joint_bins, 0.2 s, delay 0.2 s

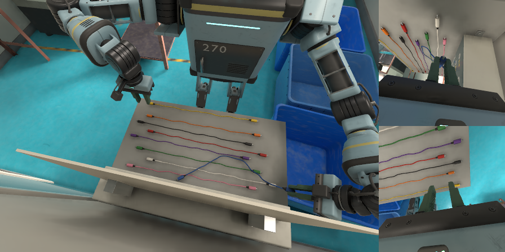R joints 119 67 -100 131 -83 90 -116, 342 -287 214, 0 0 -100, -1 -100 0, 30. L joints 72 37 -36 64 -92 102 -80, 556 288 150, -9 -57 -81, 99 -15 -1, 12. Torso joints 492. Base. Camera 675 -15 765, -42 -12 -90, -21 98 -3

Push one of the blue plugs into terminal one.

128 128 128 128 128 128 127 69 127 123 123 104 124 121 103 0 128 128 128 128
